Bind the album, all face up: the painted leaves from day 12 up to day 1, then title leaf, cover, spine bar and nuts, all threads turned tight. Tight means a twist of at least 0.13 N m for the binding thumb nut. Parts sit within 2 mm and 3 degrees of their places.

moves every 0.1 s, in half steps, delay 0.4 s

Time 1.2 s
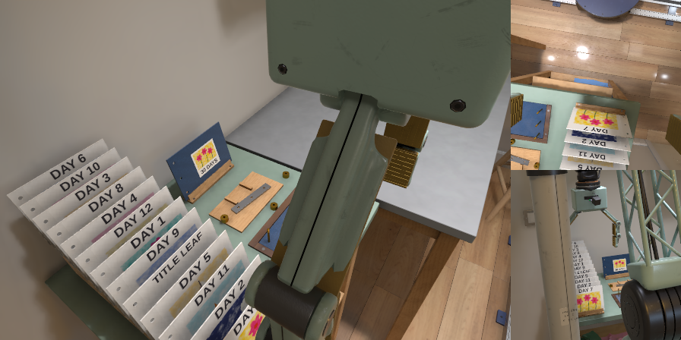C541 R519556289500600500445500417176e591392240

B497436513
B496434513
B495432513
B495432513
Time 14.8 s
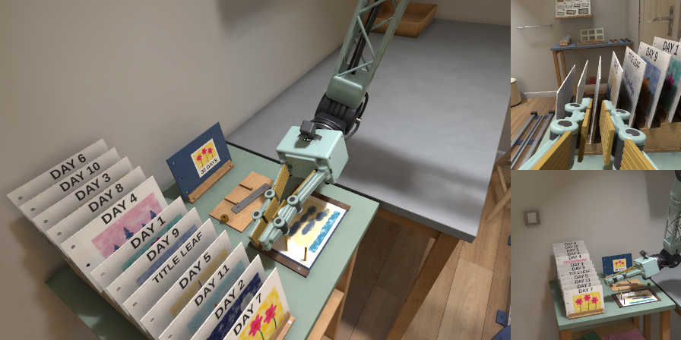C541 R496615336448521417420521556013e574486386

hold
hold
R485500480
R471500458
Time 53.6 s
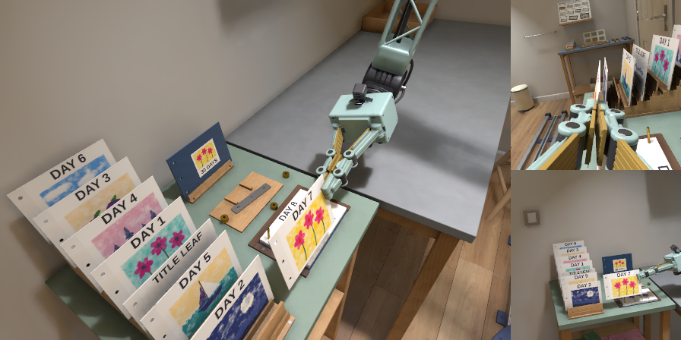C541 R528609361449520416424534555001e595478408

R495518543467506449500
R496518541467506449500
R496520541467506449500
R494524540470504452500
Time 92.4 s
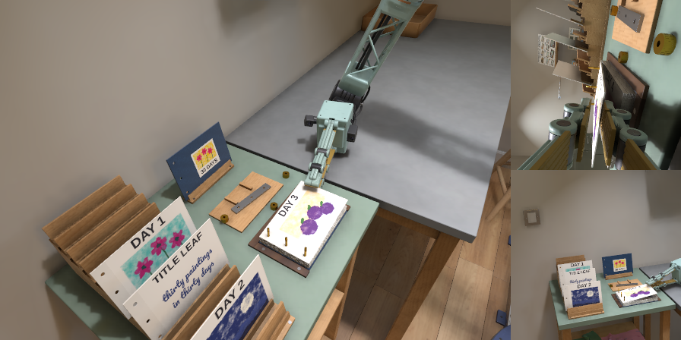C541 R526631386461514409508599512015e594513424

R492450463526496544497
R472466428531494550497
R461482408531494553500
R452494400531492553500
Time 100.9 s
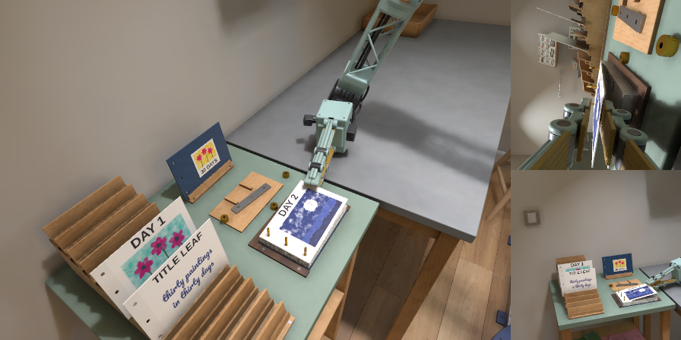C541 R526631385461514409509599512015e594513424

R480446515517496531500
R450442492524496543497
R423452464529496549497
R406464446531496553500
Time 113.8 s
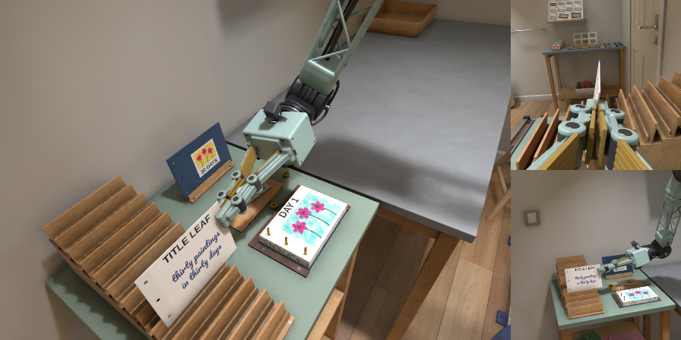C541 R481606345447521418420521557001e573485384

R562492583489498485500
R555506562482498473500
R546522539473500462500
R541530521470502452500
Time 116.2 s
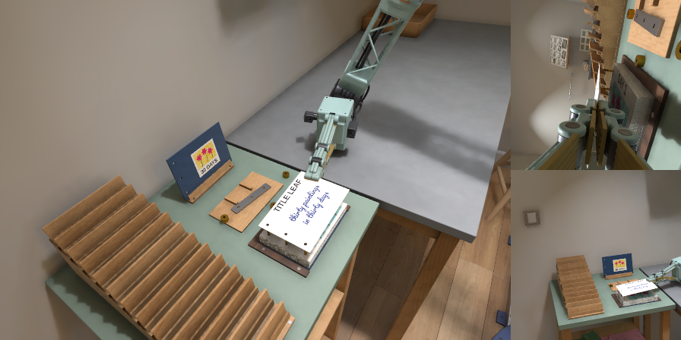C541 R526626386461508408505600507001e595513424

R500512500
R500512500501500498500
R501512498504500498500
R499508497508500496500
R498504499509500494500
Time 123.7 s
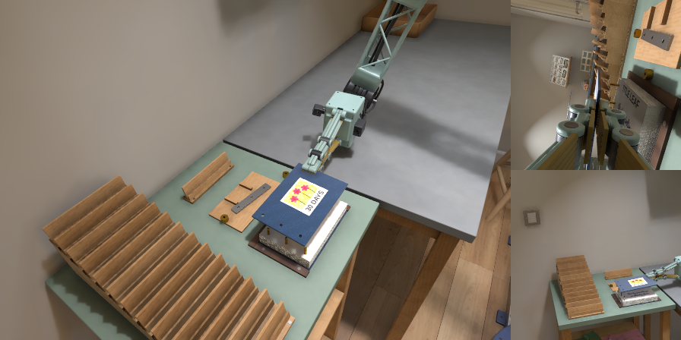C541 R525622387449506414502600506003e598507425

hold
hold
R499504502
R499508502
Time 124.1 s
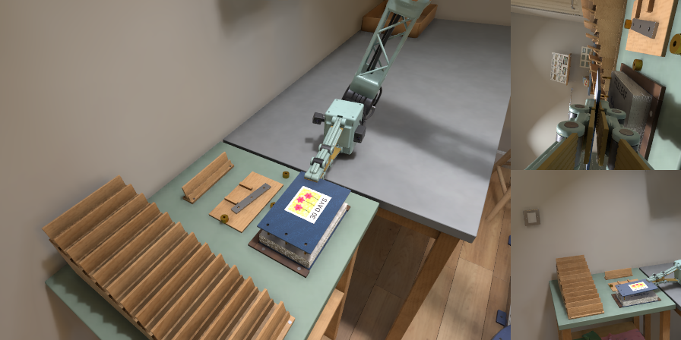C541 R526626386451507413504600505003e597511426

R500510500
R500510500
R500510500
R500510500
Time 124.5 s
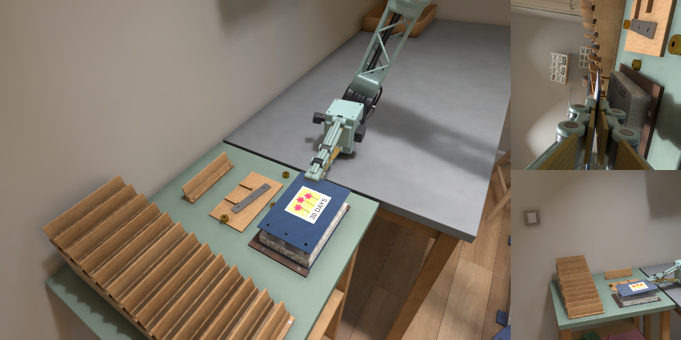C541 R526627386451507413504600506003e597511426

R501506498503500495500
R499500497507500493500
R499496497509500494500
R498496499509500494500
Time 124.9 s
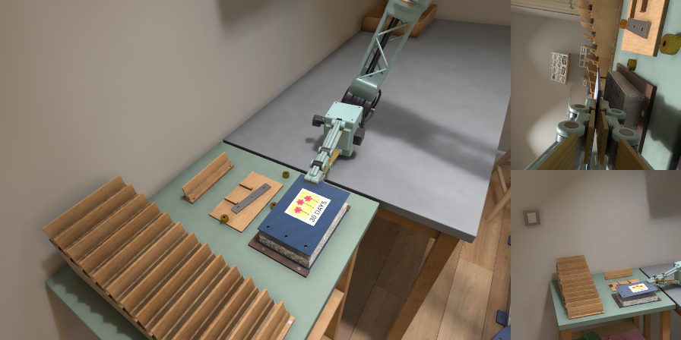C541 R526629386451507413504600505003e597514426

hold
hold
hold
hold
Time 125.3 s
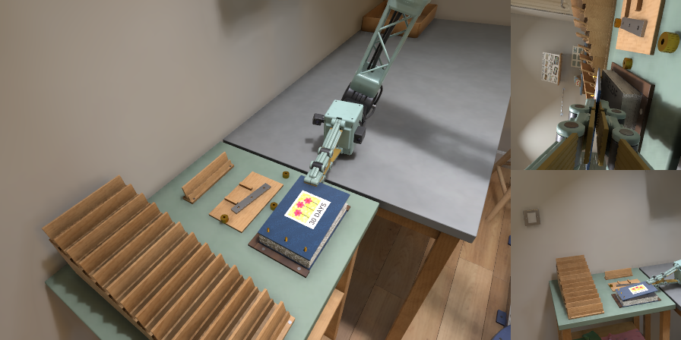C541 R526629386451512414508599510003e597510425

R500500500500500500512
hold
hold
hold
hold
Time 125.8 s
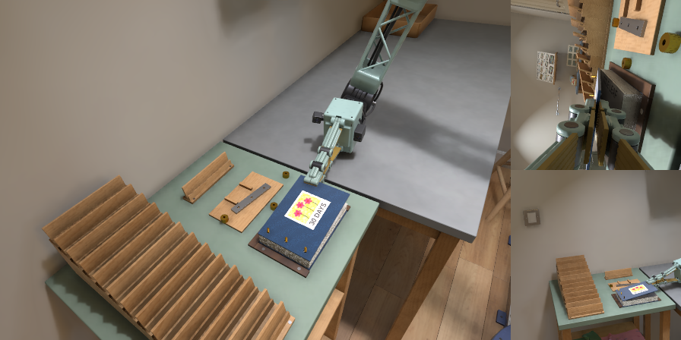C541 R526629386451514414509599511003e597507424

hold
R507500512
R514498522502498501500
R518490530506492499500
R514480529512486496500
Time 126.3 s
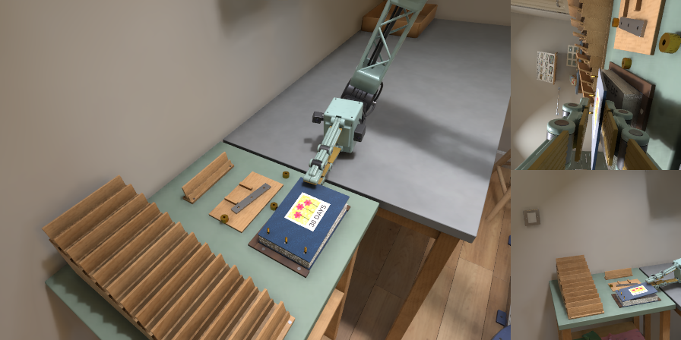C541 R526629386451514414509599511018e597507424

R503472521525474493500
R485468507536464490513
R466476496544458492500
R455486488548456494500
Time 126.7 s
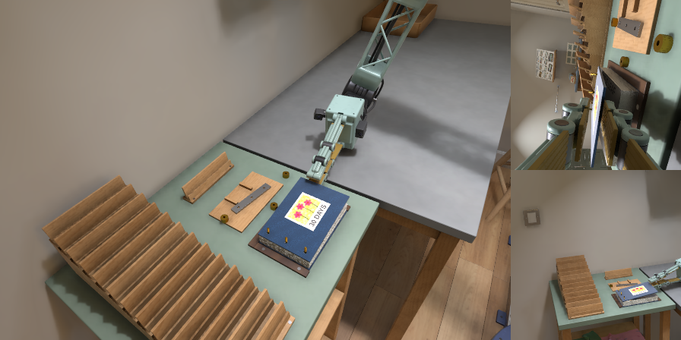C541 R528628389453516413509599513018e599507426

R446494487549456495500
R443498485552456499500
R440500485554456503500
R440502485554458506500
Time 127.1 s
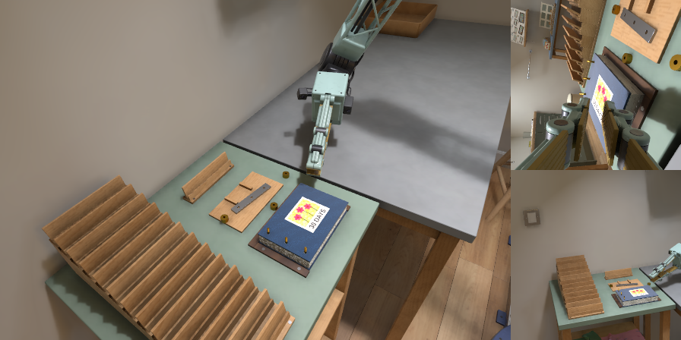C541 R525622392479542412507591541030e592492413

R441502486554458510500
R441502486551458513500
R439500487552460516500
R440500488551460521500
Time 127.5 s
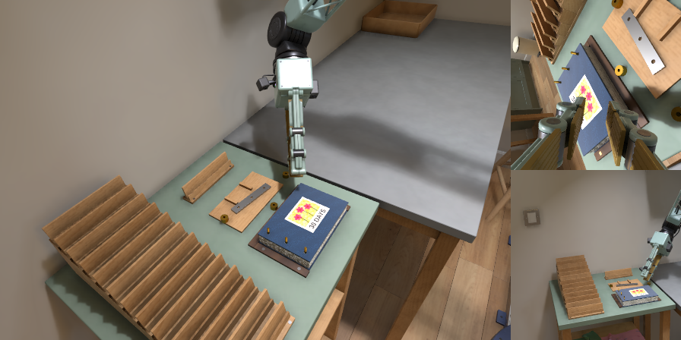C541 R515622389503567426491574567031e582486398

R441498486551458525500
R443500488550460527500
R450506488542466524500
R461512490532472520500
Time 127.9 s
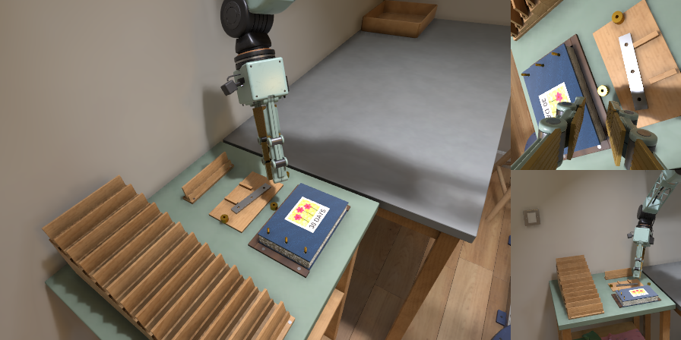C541 R502622387514589457463545581031e574476378

R475516495521482512500
R488512497512492508500
R496508499
hold
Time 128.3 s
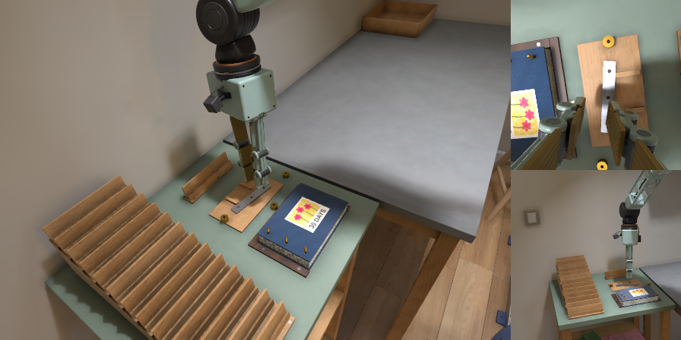C541 R491623385505599489436512576031e571465359

hold
hold
R500518500
R503536499
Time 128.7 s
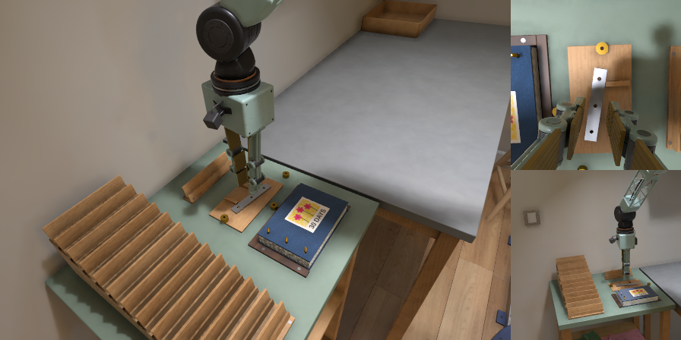C541 R487626384500600499429501570031e571463354

R503546499501500498500
R500538500
R498528499
R500518500
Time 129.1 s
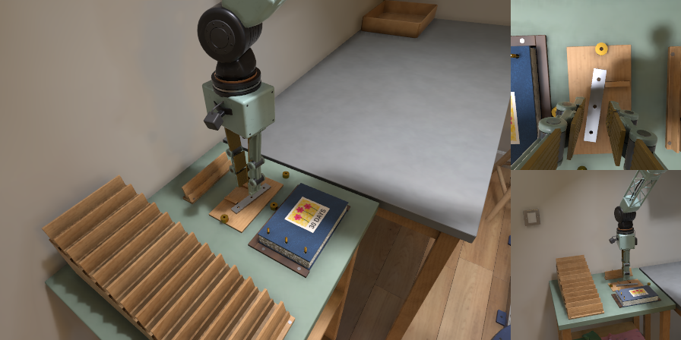C541 R487627384500600499429500570031e570464354

hold
hold
hold
R500500500500500500469
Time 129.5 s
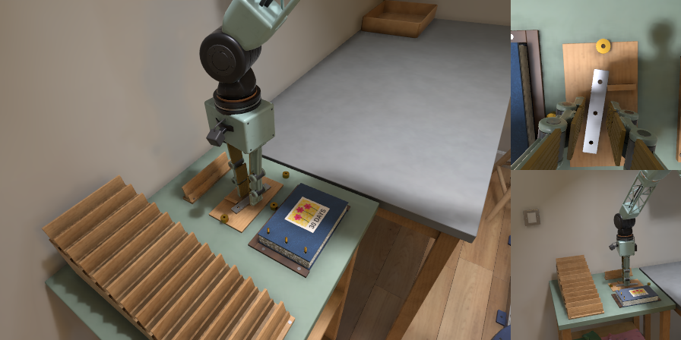C541 R487635384501600500429501570031e567469355

hold
hold
hold
hold
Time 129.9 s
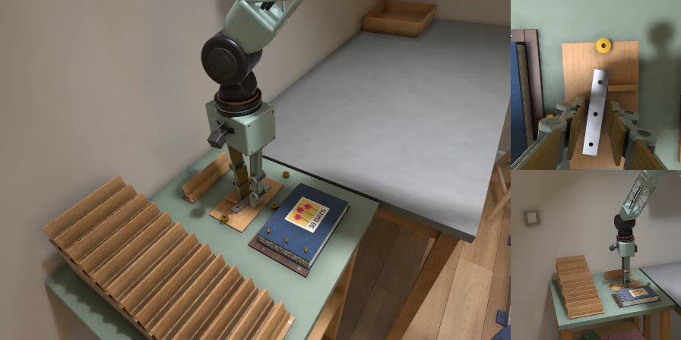C541 R487636384500600500429500570031e567469355

hold
hold
hold
R501482498500498500500
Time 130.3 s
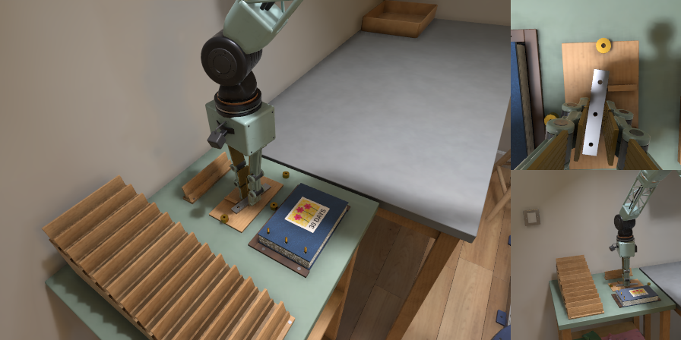C541 R487636384500600500429500570019e567470355

R502464497500492500500
R506446492500476500500
R507442486500460500500
R514446473499446497500
R520456463499434497500
R524476451499428497500
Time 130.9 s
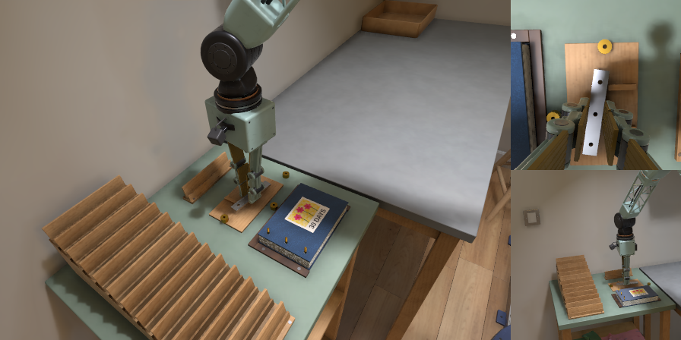C541 R488632384500600500427500569019e568467354

R532488442499428497500
R533496438499428497500
R534498436498428499500
R534500436498428499500
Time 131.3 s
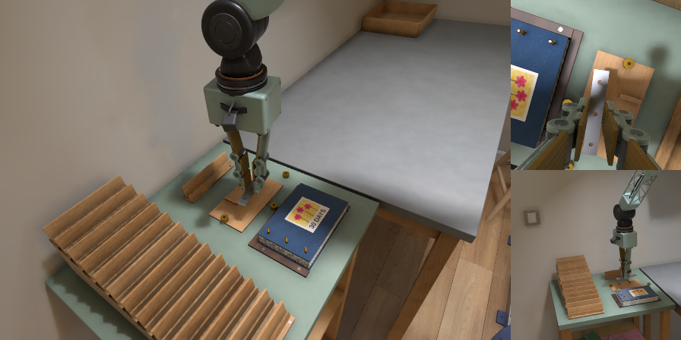C541 R490621378499600501406499535019e573457350

R537498436499428497500
R534500436499428497500
R533502438498430496500
R528508449498444496500
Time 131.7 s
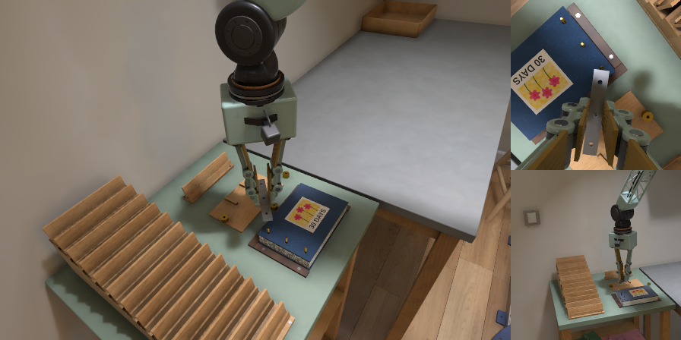C541 R497620365499600501402499480019e576449342

R520514463498458496500
R512516479497476498500
R506516492498490499500
hold
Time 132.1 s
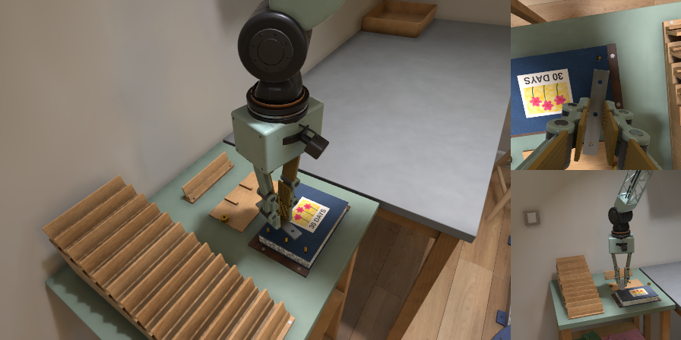C541 R505620351499600501426500432019e579444334

R501502498
R500500500
hold
hold
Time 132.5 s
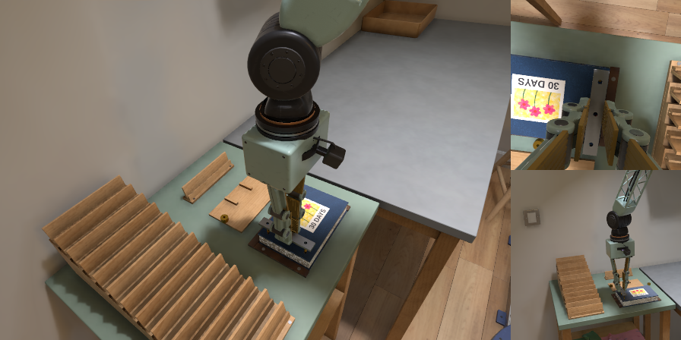C541 R508623346500600501442501418019e578444331

hold
R500502500
R500506500
R500510500
R500512500499500502500
R500512500
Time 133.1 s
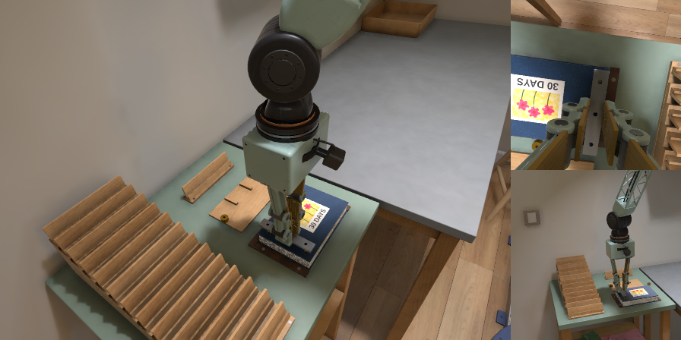C541 R508623346500600501442501418019e577444331

R500510500
R500510500
R500510500
R500512500
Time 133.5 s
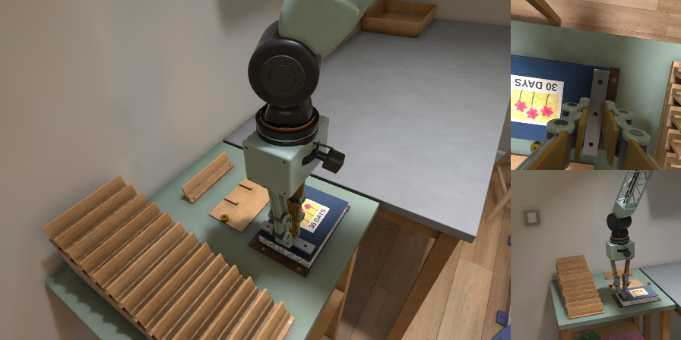C541 R508625346500600500442500418019e577446331

R500510500
R500506500
hold
hold
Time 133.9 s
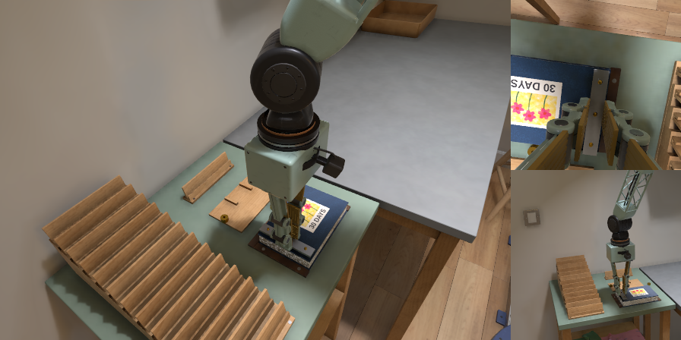C541 R508628346500600500442500418019e576447332

R500500500500500500510
R500500500500500500509
hold
hold
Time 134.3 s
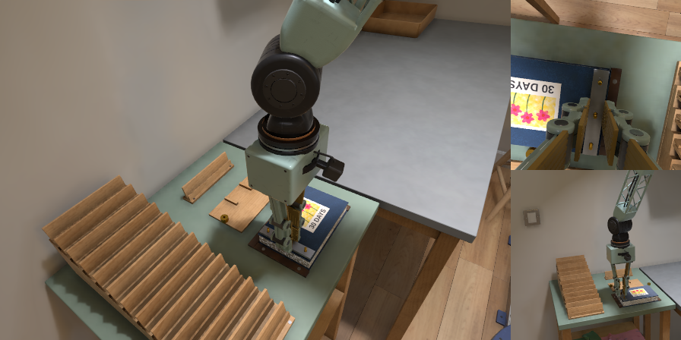C541 R508629346500600500442500418019e575448332

hold
hold
hold
hold
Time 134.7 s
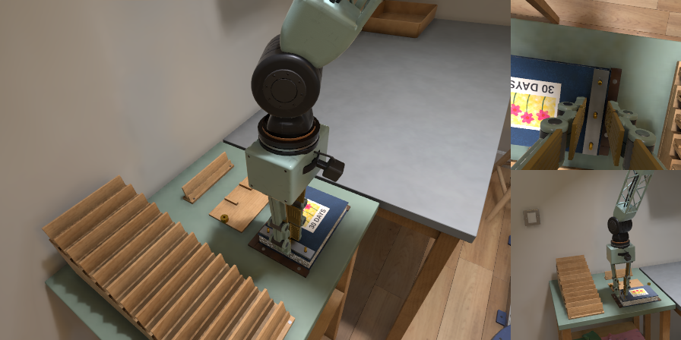C541 R508629346500600500442500418028e575448332

R499482502500498500500
R496464502500496500500
R483456510500482500500
R466464521501466498500
R446482536499446497500
R431494545498430499500
R422502551500424500500
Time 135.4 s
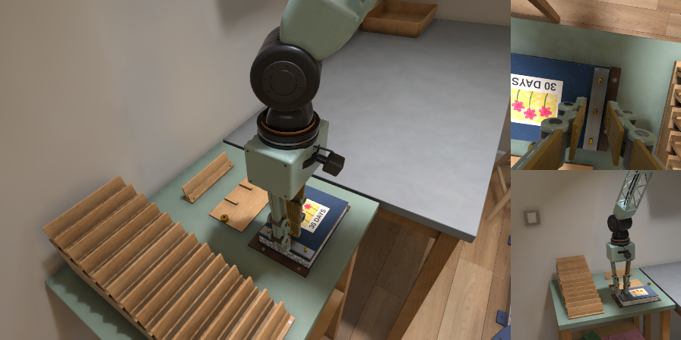C541 R508625346499600500444500417028e577446332

R423500549502424501500
R424502547501424503500
R424508547501424503500
R433518541501430503500
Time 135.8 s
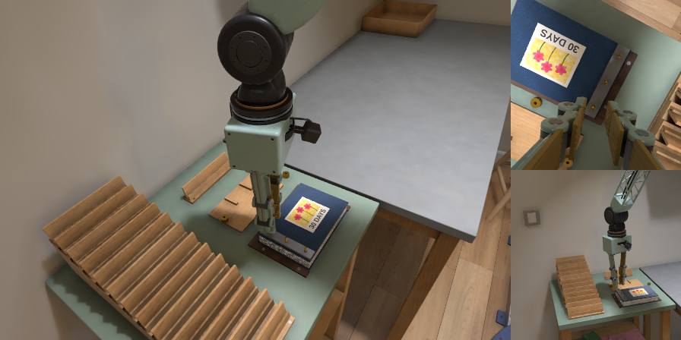C541 R497620353501600500478500402028e575449335

R447530531501438506500
R468536522501458506500
R485530511502478504500
R493516503502492504500
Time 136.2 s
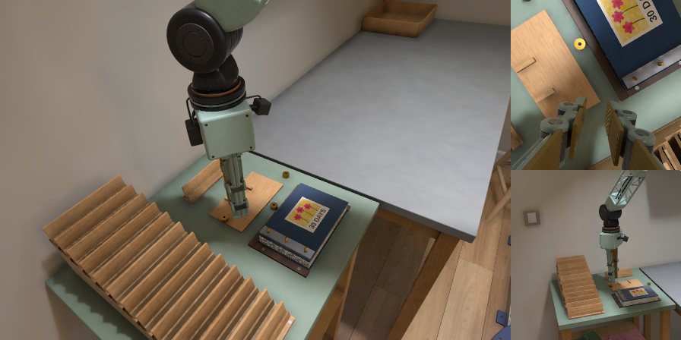C541 R481620363502600499535499406028e568461341

R498506499
hold
hold
R500518500
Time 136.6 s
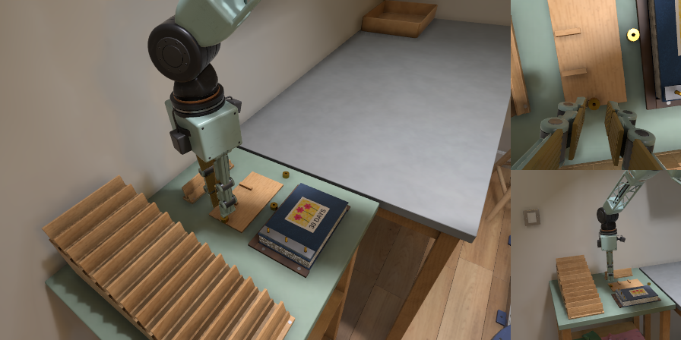C541 R473626368502600499564498423028e563471344

R499532502
R499538502
R500532500
R500522500
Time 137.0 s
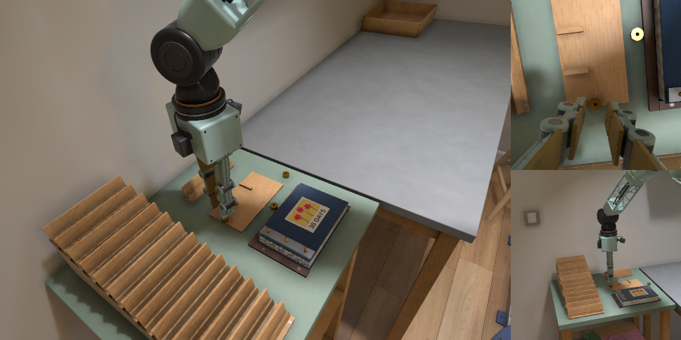C541 R473627368500600500565500424028e563471344

R500516500
R502506501
hold
R500500500
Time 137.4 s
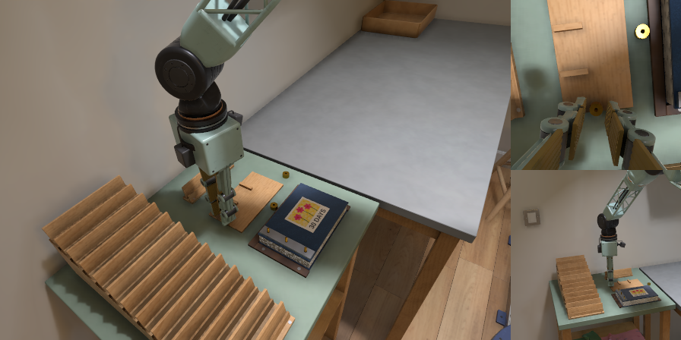C541 R473634368501600500565499424028e561475344

R500500500500500500472
R500500500
hold
hold
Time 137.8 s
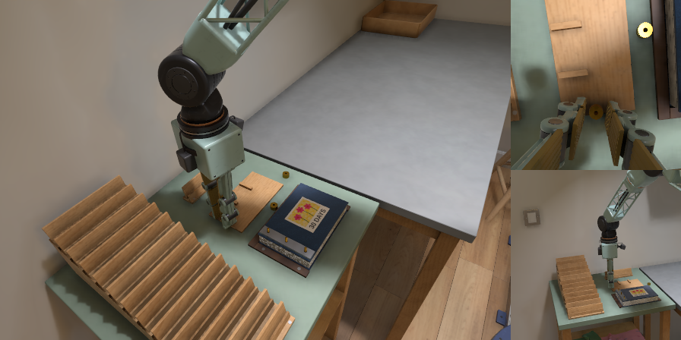C541 R473636368500600500565500424028e560476345

hold
hold
hold
hold
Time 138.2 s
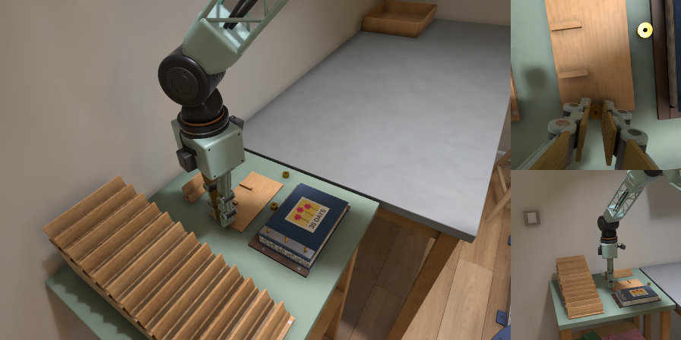C541 R473636368500600500565500424016e560476345

R501482498500494500500
R504462498500486500500
R509446494500466500500
R514444490500448500500
R526450484501434498500
R534460479501426498500
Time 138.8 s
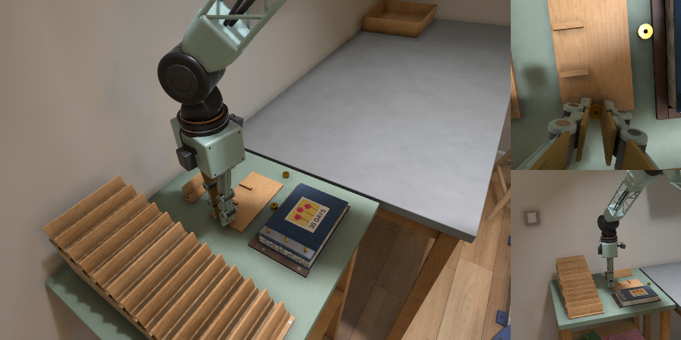C541 R473634368500600500567500426016e561475345

R543478473499424497500
R549490468499424497500
R553498466499422497500
R554500464499422497500
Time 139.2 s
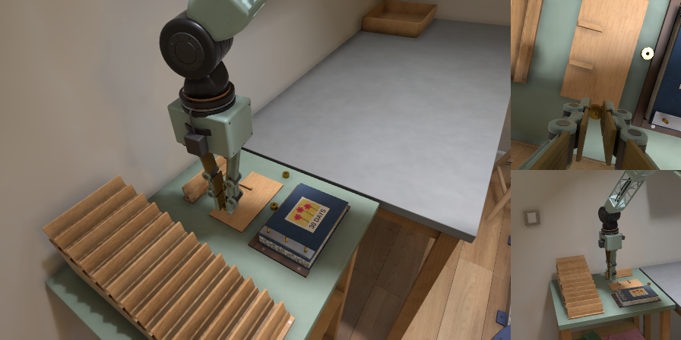C541 R477622365499600501592501460016e566465342

R555500465499422497500
R557500466499424494500
R555498465499424494500
R553500466499424497500
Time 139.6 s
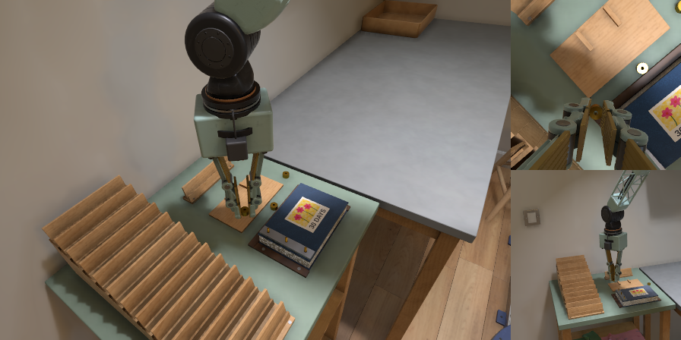C541 R488621359498600501598501518016e571455338

R548506470499432497500
R539510476499446497500
R525514485498466496500
R512514493499484497500
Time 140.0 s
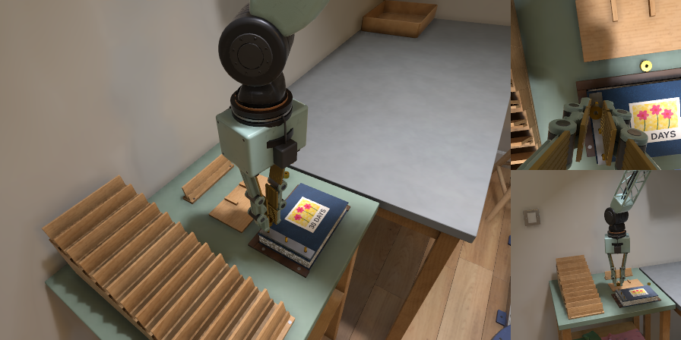C541 R500621351499600501572500569016e576448334

R503508499
hold
hold
hold
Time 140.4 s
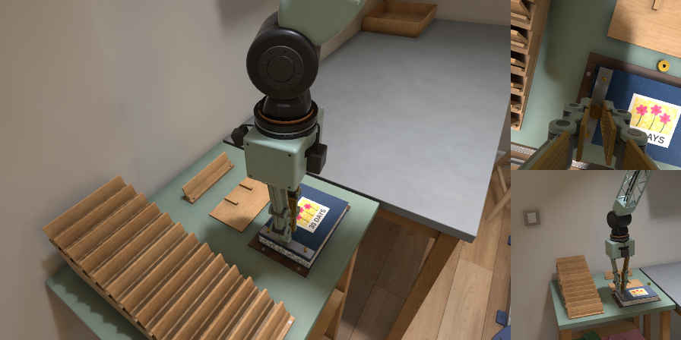C541 R507623346500600501544500590016e578444332

R500502500
R500506500
R498510499
R498510499
R500510500
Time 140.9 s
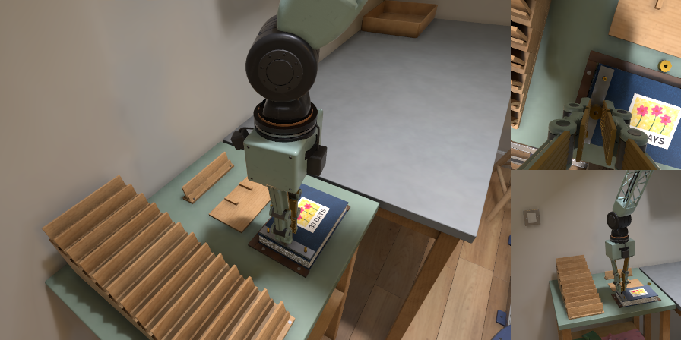C541 R507623346500600501543499590016e577445332

R500510500499500502500
R499512502
R500508500
hold
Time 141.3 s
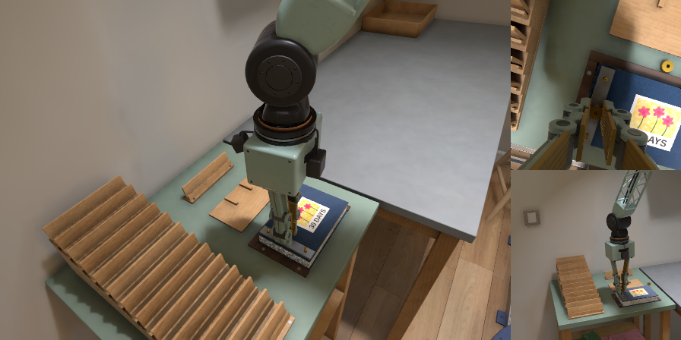C541 R507625346500600501543499590016e576446332

hold
R500502500500534500500
R500502500500568500500
R500502500500580500500
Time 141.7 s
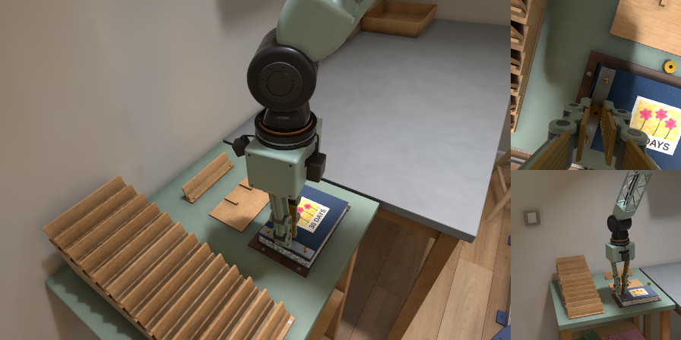C541 R507627346500600500543500590016e575447332

R500502500500582500500
R500502500500582500500
R500502500498582499500
R500502500497582501500
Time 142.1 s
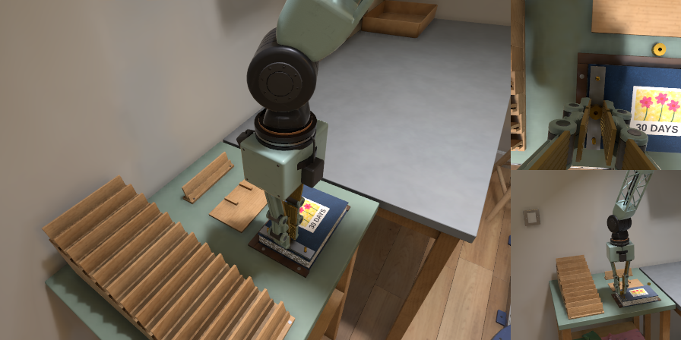C541 R507627346500600500570500572016e575447332

R500502500500582500500
R500502500500580500500
R500502500500580500500
R500502500500582500500
